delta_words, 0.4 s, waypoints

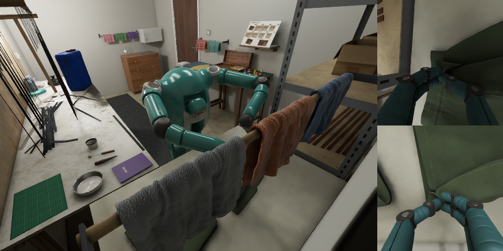R 168 682 464, 9 98 -15, 78 2 63, 0, tips 0 -5 142, 12 8 145, -12 7 145. L 401 686 794, 51 85 10, -68 47 -56, 0, tips 0 5 142, 12 -6 145, -12 -8 145. Base. Camera 1554, -3 54 84, 100 5 0

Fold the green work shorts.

R right 1 down 1 near 2 tipaway 0t500511495i500489496m500490496 L right 0t500492497i500507497m500508497 B500500500
